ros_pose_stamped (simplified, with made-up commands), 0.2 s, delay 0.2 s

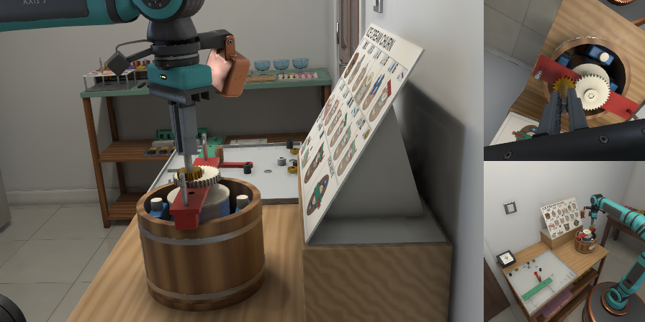R 562 36 1062, 0 0 -100, -84 54 0, 11. Camera 930 -628 1284, -37 87 -32, 93 37 -7
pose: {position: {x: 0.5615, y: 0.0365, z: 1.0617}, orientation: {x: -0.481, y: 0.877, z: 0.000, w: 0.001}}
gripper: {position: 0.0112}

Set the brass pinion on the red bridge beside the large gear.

pose: {position: {x: 0.5619, y: 0.0369, z: 1.0399}, orientation: {x: -0.476, y: 0.879, z: 0.003, w: -0.003}}
gripper: {position: 0.0000}
